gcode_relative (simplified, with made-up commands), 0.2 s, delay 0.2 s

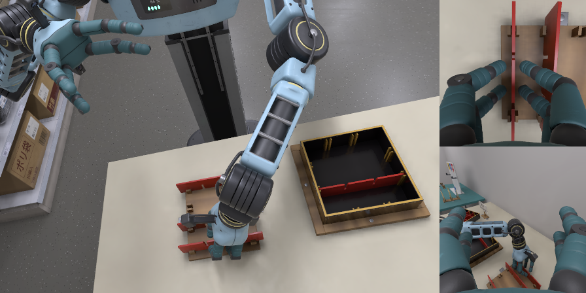R 464 -54 422, 60 80 -7, 80 -60 2, 112, tips 19 -66 131, 19 66 131, -19 66 131, -19 -66 131. L 607 31 47, 2 -36 -93, -100 -5 0, 15, tips 19 16 131, 19 -16 131, -19 -16 131, -19 16 131. Camera 819 136 687, -57 -12 -81, 6 98 -18

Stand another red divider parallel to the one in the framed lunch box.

T2 G91 G1 X0.0 Y0.0 Z0.0 A0.0 B0.0 C0.0 S3.7
T2 M100 (thumb) 0.0 -1.0 0.0
T2 M100 (index) 0.0 1.3 0.0
T2 M100 (middle) 0.0 1.0 0.0
T2 M100 (ring) 0.0 -1.0 0.0
